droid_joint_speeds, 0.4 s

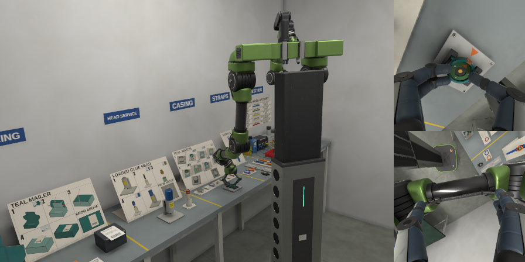R joints -5 81 124 -4 115 2, 277 -197 1652, 0 0 -100, 100 0 0, 126, tips 0 -75 146, 12 74 147, -12 74 147. L joints 5 1 69 35 -96 52, 397 182 827, -3 -4 -100, -47 -88 5, 28, tips 0 24 130, 12 -22 131, -12 -21 131. Torso joints 831. Base. Camera -1396 833 1673, 95 -22 -23, -24 -97 -6

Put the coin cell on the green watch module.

[0.00, 0.00, 0.00, 0.00, 0.00, 0.00, 0.00, 0.000, 0.000, 0.000, 0.000, 0.000, 0.000, 0.000, 0.000, 0.000, 0.00, 0.00, 0.02, 0.00, -0.02, 0.01, 0.73, 0.000, 0.003, 0.000, 0.000, -0.003, 0.000, 0.000, -0.003, 0.000, 0.000, 0.000, 0.000, 0.000]
